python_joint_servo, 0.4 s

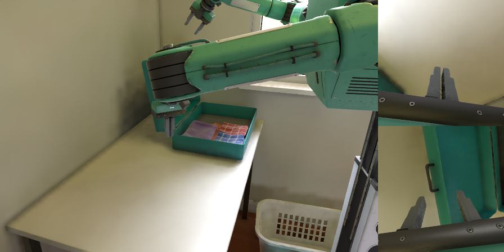R joints 56 87 -42 104 60 -75 -59, 582 -639 1329, 57 -35 -74, -76 12 -64, 55. L joints 77 7 -100 81 77 -74 24, 568 -79 1013, 3 -4 -100, 81 59 0, 4. Torso joints 843. Base. Camera 338 829 1443, 16 -90 -40, -98 -17 1
right.servo_j([0.985, 1.512, -0.738, 1.816, 1.056, -1.313, -1.026])
right.gripper.move(0.055)
left.servo_j([1.345, 0.119, -1.743, 1.422, 1.350, -1.298, 0.411])
left.gripper.move(0.004)
torso.move(0.843)
base.move(0.000, 0.000, 0.000)

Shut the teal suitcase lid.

right.servo_j([1.062, 1.342, -0.772, 1.615, 0.994, -1.379, -1.148])
right.gripper.move(0.049)
left.servo_j([1.344, 0.118, -1.743, 1.419, 1.351, -1.298, 0.408])
left.gripper.move(0.007)
